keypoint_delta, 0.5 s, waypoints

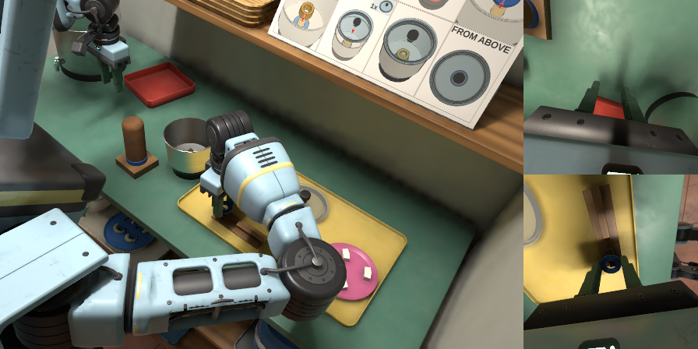R 3 722 615, 1 100 1, -58 1 -81, 35. L -306 657 938, 0 100 0, -77 0 64, 40. Base. Camera 1505, 8 71 70, 99 -12 0

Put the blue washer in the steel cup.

R450415584496500496502500504 L500500500 B500500500
